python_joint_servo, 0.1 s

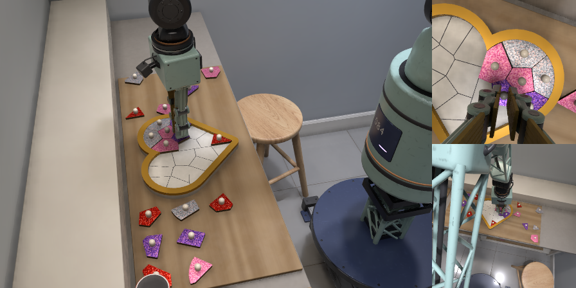R joints 5 38 119 0 23 -16, 690 -62 56, 0 0 -100, 19 -98 0, 12. Torso joints 78. Base. Camera 772 752 783, -15 -70 -70, -98 22 -1
arm.servo_j([0.093, 0.665, 2.073, -0.003, 0.401, -0.278])
arm.gripper.move(0.012)
torso.move(0.078)
base.move(0.000, 0.000, 0.000)

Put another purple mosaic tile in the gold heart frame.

arm.servo_j([0.094, 0.666, 2.074, -0.002, 0.398, -0.279])
arm.gripper.move(0.024)
